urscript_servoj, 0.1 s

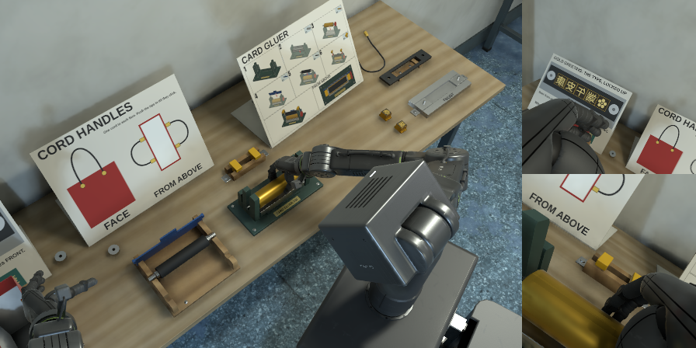R joints -8 57 -17 99 31 -36 50, 454 -385 53, 9 19 -98, 96 -28 3, 38, tips 13 12 105, 20 62 105, 5 62 105, -8 36 47, -19 35 42. L joints 51 68 -33 121 71 -60 94, 528 212 450, 24 -79 -57, -91 -39 16, 81, tips 13 10 103, 18 -89 104, 3 -89 105, -11 -90 102, -24 -88 86. Torso joints 840. Base. Camera 51 346 1303, 31 -48 -82, -84 -54 0
servoj([-0.1478, 0.9873, -0.2885, 1.7214, 0.5430, -0.6227, 0.8703]) # right
rq_move(136) # right
set_thumb([0.013, 0.012, 0.105]) # right
set_index([0.020, 0.062, 0.105]) # right
set_middle([0.005, 0.062, 0.105]) # right
set_ring([-0.008, 0.036, 0.047]) # right
set_little([-0.019, 0.035, 0.042]) # right
servoj([0.8915, 1.1872, -0.5705, 2.1156, 1.2477, -1.0529, 1.6332]) # left
rq_move(0) # left
set_thumb([0.013, 0.010, 0.103]) # left
set_index([0.018, -0.089, 0.104]) # left
set_middle([0.003, -0.089, 0.105]) # left
set_ring([-0.011, -0.090, 0.102]) # left
set_little([-0.024, -0.088, 0.086]) # left
set_torso([0.840])
set_base([0.000, 0.000, 0.0000])

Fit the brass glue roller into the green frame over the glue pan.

servoj([-0.1426, 0.9841, -0.2925, 1.7180, 0.5421, -0.6255, 0.8680]) # right
rq_move(181) # right
set_thumb([0.013, 0.028, 0.102]) # right
set_index([0.019, 0.055, 0.103]) # right
set_middle([0.005, 0.055, 0.103]) # right
set_little([-0.018, 0.035, 0.042]) # right
servoj([0.8914, 1.1866, -0.5709, 2.1144, 1.2478, -1.0527, 1.6322]) # left
